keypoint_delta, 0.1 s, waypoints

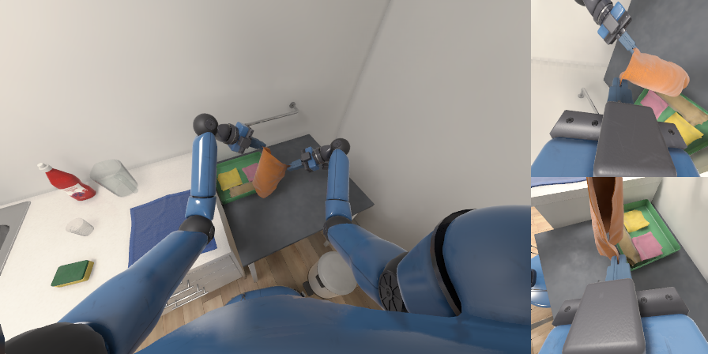R 114 613 531, -80 60 6, -11 -24 96, 2. L -17 469 522, 75 60 28, -46 78 -43, 2. Base. Head -10 52. Camera 1630, 0 79 61, 100 0 0

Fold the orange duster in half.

R499492504507510500505506508 L500503487489507512491501520
